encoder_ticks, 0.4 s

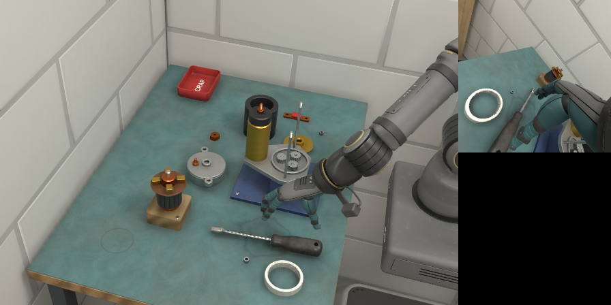R joints -1 0 47 126 -47 37 79, 371 241 105, 0 -3 -100, 100 4 0, 81, tips 13 -10 103, 18 88 104, 4 88 106. Torso joints 465. Base. Camera 320 977 901, 18 -73 -66, -96 -27 4
2041,2051,2586,3477,1509,2472,2951,81,13,-10,103,18,88,104,4,88,106,465,0,0,2048

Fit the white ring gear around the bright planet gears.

1845,2331,2549,3377,1216,2647,3341,81,13,-10,104,18,88,104,3,88,106,465,0,0,2048
